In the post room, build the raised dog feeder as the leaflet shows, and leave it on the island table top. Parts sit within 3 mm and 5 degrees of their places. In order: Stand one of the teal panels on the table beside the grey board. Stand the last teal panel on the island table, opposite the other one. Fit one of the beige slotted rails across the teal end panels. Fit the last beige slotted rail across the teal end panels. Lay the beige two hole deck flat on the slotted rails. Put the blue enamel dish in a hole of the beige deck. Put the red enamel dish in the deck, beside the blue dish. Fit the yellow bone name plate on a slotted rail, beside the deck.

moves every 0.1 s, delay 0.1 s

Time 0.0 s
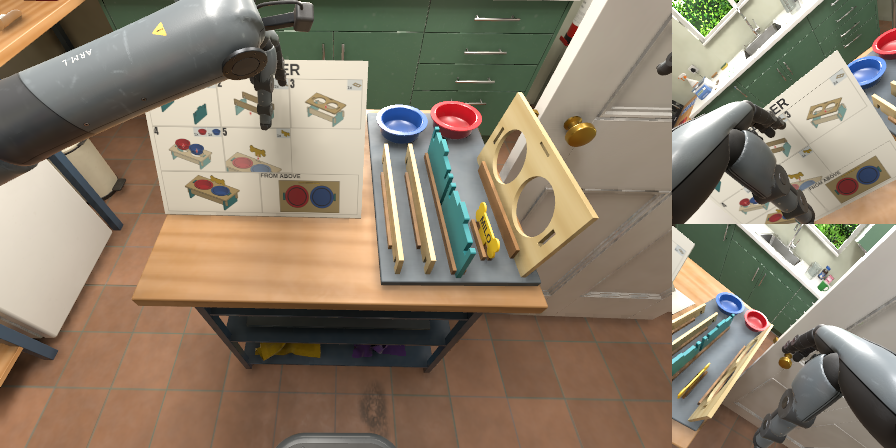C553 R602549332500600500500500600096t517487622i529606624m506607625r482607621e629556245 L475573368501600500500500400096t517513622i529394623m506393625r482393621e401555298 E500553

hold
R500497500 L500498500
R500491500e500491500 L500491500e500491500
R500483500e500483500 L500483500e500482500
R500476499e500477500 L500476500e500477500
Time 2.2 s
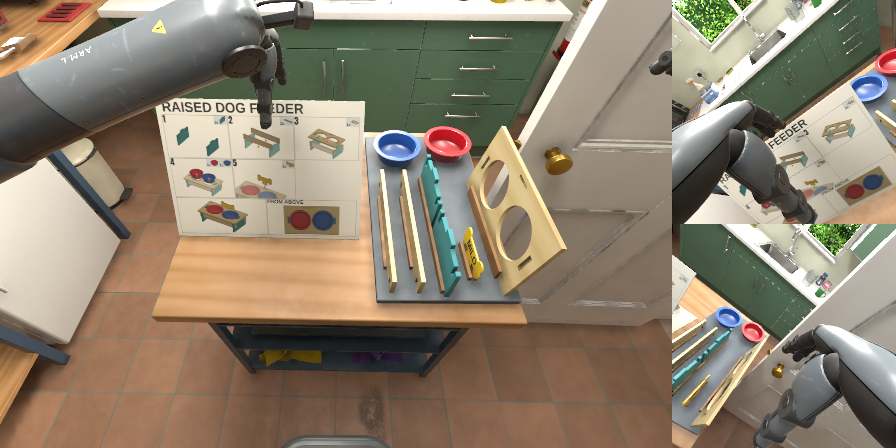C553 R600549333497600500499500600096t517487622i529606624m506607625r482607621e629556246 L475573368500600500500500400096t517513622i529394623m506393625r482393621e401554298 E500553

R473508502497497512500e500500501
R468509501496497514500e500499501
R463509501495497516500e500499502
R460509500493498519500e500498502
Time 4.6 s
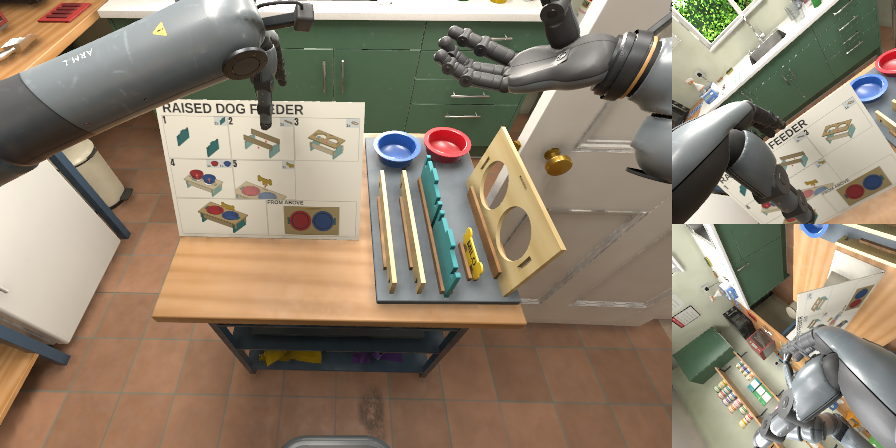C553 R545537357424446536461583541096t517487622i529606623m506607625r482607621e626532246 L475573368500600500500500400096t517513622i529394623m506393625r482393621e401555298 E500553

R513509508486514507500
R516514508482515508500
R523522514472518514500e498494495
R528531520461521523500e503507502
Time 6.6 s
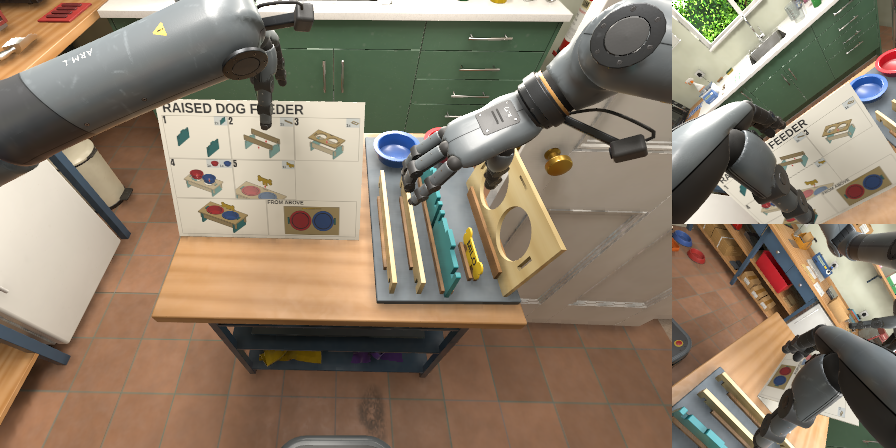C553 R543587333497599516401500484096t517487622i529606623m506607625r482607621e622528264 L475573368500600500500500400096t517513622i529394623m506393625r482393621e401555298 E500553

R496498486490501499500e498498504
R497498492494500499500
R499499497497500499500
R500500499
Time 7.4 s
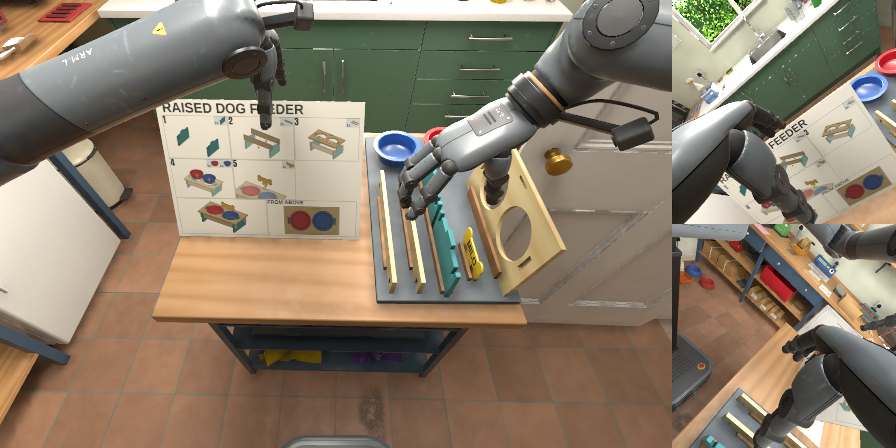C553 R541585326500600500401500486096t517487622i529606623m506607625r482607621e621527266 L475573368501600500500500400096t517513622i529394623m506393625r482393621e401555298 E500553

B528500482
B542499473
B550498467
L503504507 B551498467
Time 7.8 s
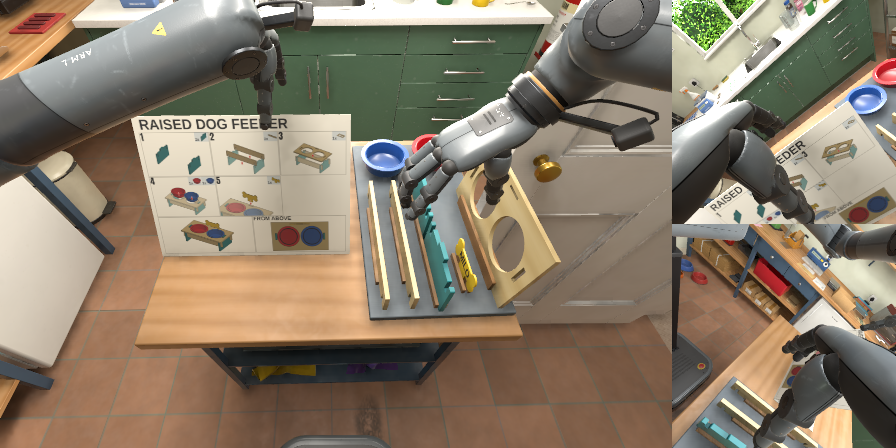C553 R541585326501600500401501486096t517487622i529606623m506607625r482607621e621528266 L476573369501600500500500400096t517513622i529394623m506393625r482393621e400555295 E500553

B547499472
B537499479
L498496493 B524500486
L497497494
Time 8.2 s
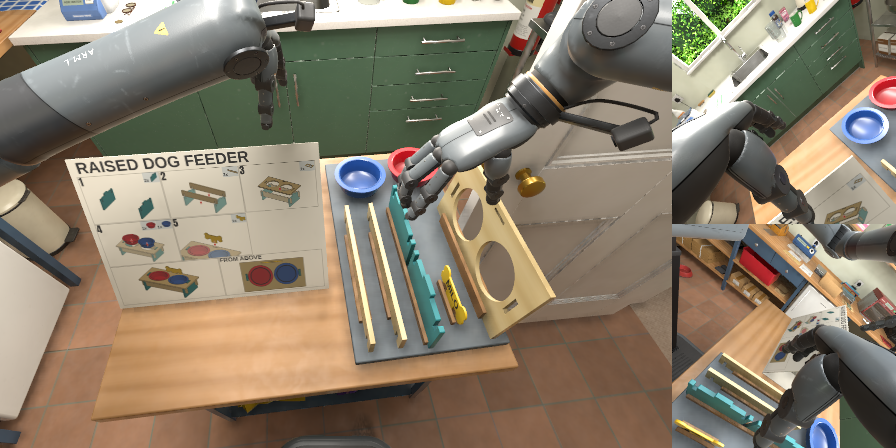C553 R541586326500600499401500486096t517487622i529606623m506607625r482607621e620527264 L476574368500600499500499400096t517513622i529394623m506393625r482393621e400555294 E500553

hold
R499498496
hold
hold
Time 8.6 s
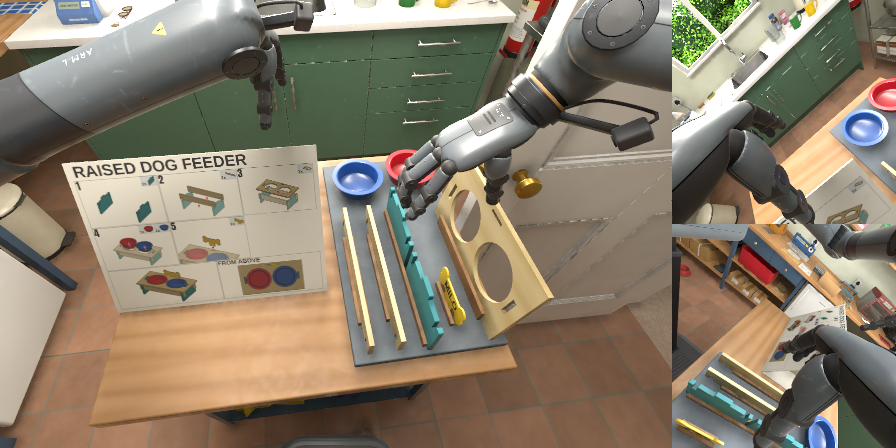C553 R541585326500600500401500486096t517487622i529606623m506607625r482607621e621527267 L475573369501600500500500400096t517513622i529394623m506393625r482393621e401555299 E500553

hold
hold
hold
hold
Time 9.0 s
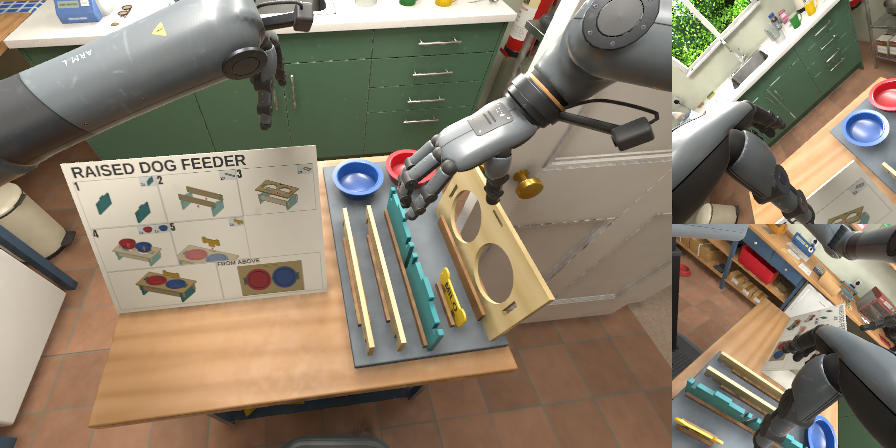C553 R541585326500600500401500486096t517487622i529606623m506607625r482607621e621527265 L475574368500600500500500400096t517513622i529394623m506393625r482393621e401555297 E500553

hold
hold
Rr500497501
Rr502477499
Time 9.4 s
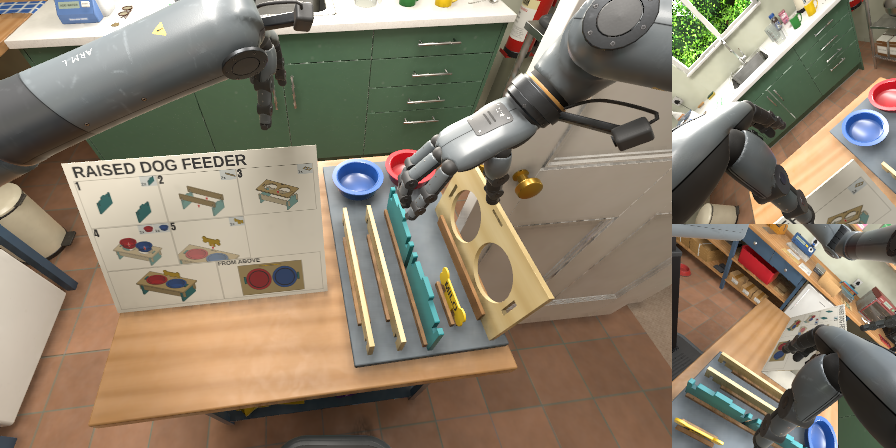C553 R541585326500600500401500486096t517487622i529606623m506607625r482607621e621527266 L475573368501600500500500400096t517513622i529394623m506393625r482393621e401555298 E500553

Rr505443481
Rr505440456
Rr502461451
hold
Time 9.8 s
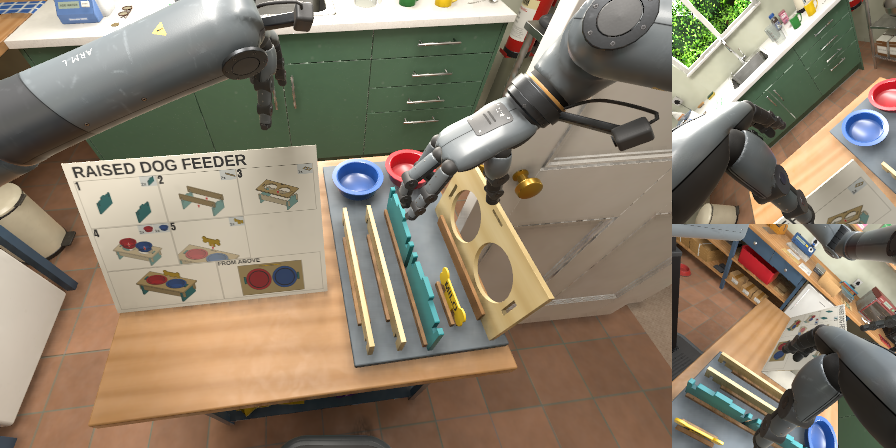C553 R541585326500600500401500486096t517487622i529606623m506607625r487544592e621527266 L475573368501600500500500400096t517513622i529394623m506393625r482393621e401555298 E500553

hold
Rr500500494
E500503
E500515
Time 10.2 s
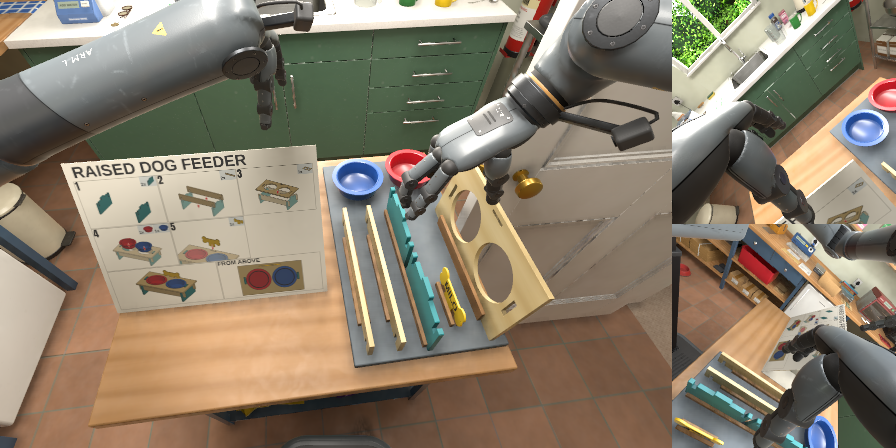C553 R541585326500600500401500486096t517487622i529606623m506607625r487540569e621527266 L475573368501600500500500400096t517513622i529394623m506393625r482393621e401555298 E500553

Rr500500499 E500529
E499532
hold
hold
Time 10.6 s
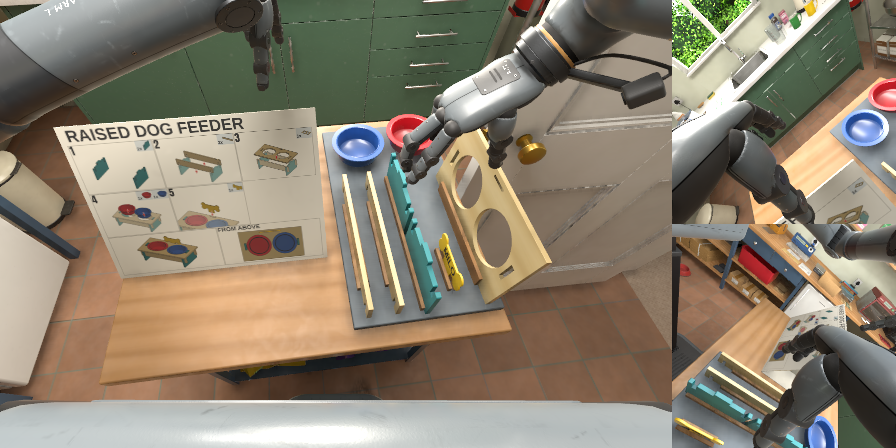C559 R540583328500600500401500486096t517487622i529606623m506607625r487540567e621526268 L475571370501600500500500400096t517513622i529394623m506393625r482393621e401553299 E500559

hold
hold
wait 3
R501500499t500504501i500496501m500496500
R503503497t500510502i499491501m500490500
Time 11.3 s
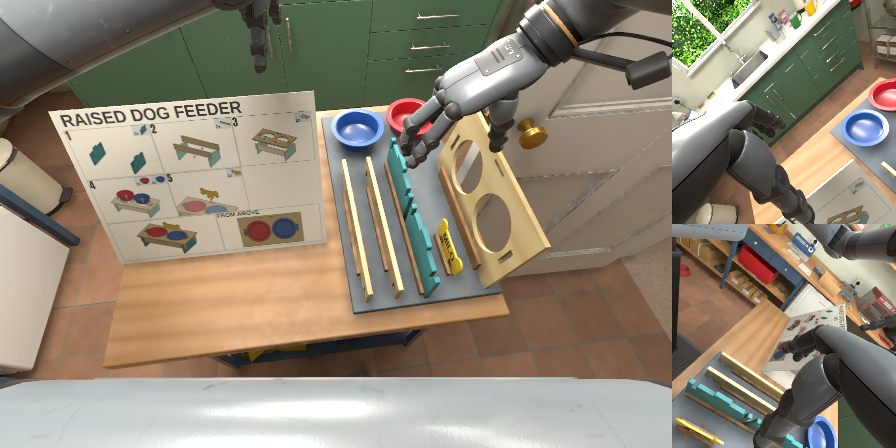C560 R540583328500600500401500485096t517487622i529606624m506607625r487540567e621525268 L475571370501600500500500400096t517513622i529394623m506393625r482393621e400553299 E500560

R505512494t500511501i499489501m500488500
R506523492t500512501i499488500m500488500
R506534490t500512500i499488500m500488500
R504541487t500512500i499489500m500488500
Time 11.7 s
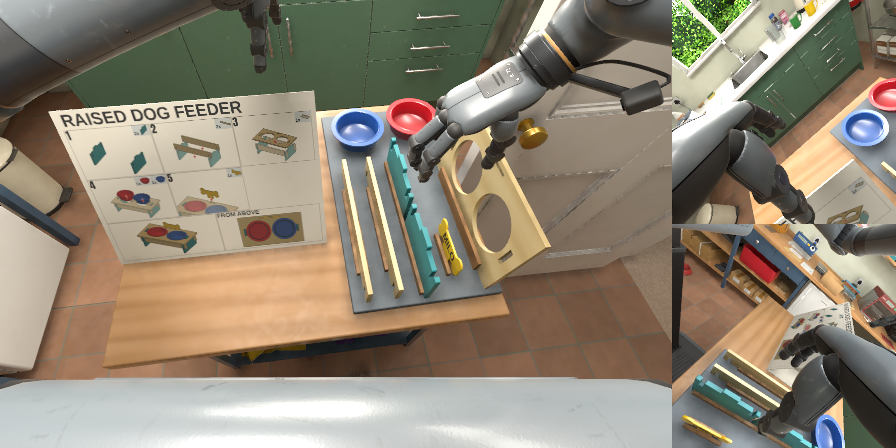C560 R542590325500600500401500485075t517501624i528592625m506593625r487540567e622526266 L475571370501600500500500400096t517513622i529394623m506393625r482393621e400553299 E500560

R499544485t500512500i499488500m500488500
R494544485t500511500i499488500m500488500
R494541488t500510500i499490500m500489500
R496536493t500508500m500495500
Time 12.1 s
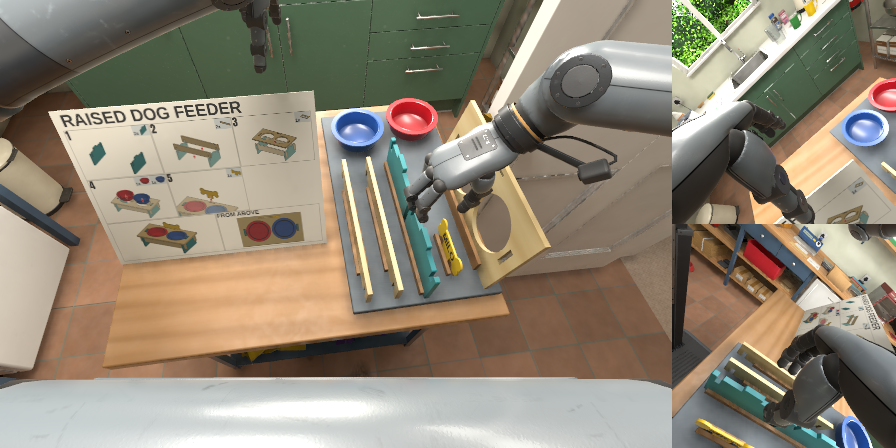C560 R541609319500600500401500485046t517515624i526577625m506578625r487540567e623530266 L475571370501600500500500400096t517513622i529394623m506393625r482393621e400553299 E500560

R498527497t500502500m500496500e500507506
R500517499t500503500i500499500e499503505
R500507501t500505499i500496499m500496499r500500499
Rt500502500i500499500m500499500
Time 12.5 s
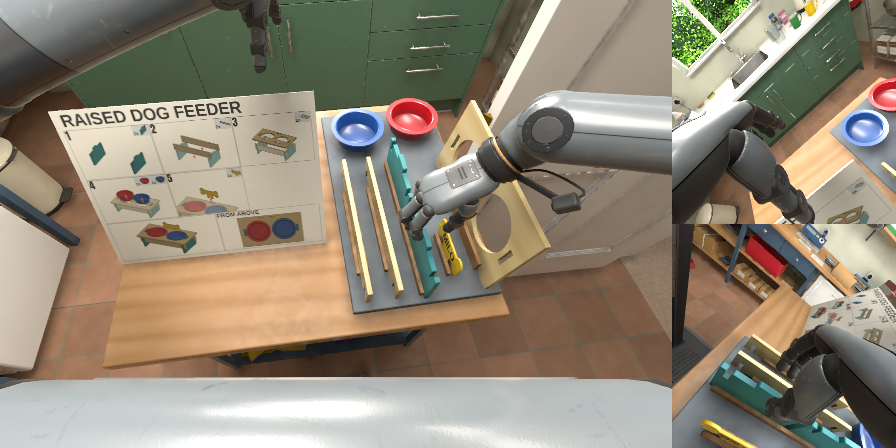C560 R541620318500600500401500485036t517520624i526572625m506572625r487540567e622534269 L475571370500600500500500400096t517513622i529394623m506393625r482393621e400553299 E500560

R500500499
R500500499i500502500
R500501500t500502500i500497500m500498500r500500501
R500506500t500505500i500495500m500495500
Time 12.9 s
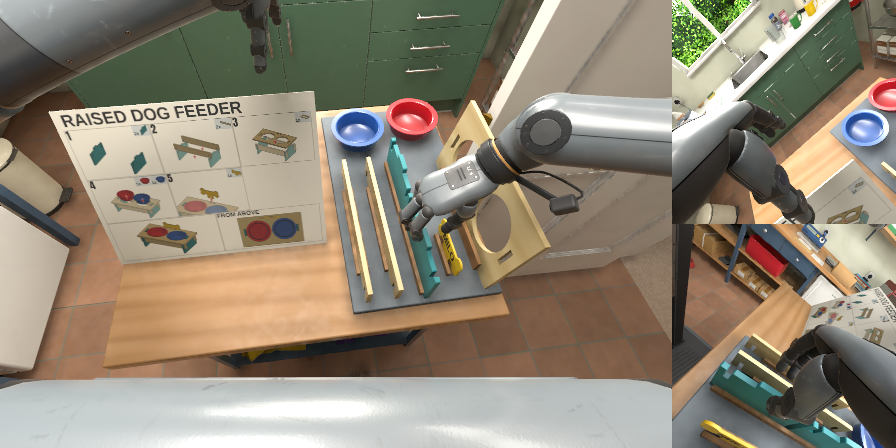C560 R541620318500600500401500485033t517522624i526572625m506571625r487540566e623534269 L475571370501600500500500400096t517513622i529394623m506393625r482393621e400553299 E500560

R500511500t500505500
R500517500500500501500t500505500i500495500m500495500
R500521500t500504500i500495500m500495500
R500522500t500504500i500495500m500495500
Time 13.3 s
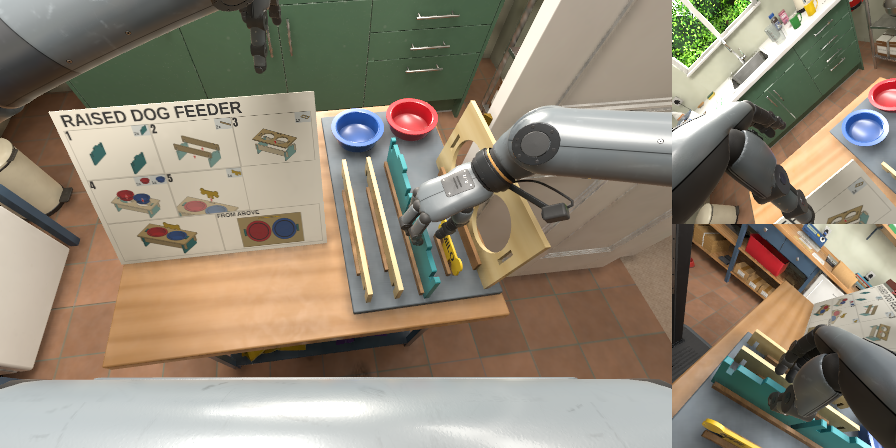C560 R541626318500600500401500485022t517527624i525566625m506566625r487540567e622536271 L475571370501600500500500400096t517513622i529394623m506393625r482393621e400553299 E500560

R500520500t500505500i500495500m500495500
R499516500t500505500i500495500m500495500
R500511500t500505500i499495500m500495500
R500506500t500505500i499495500m500495500
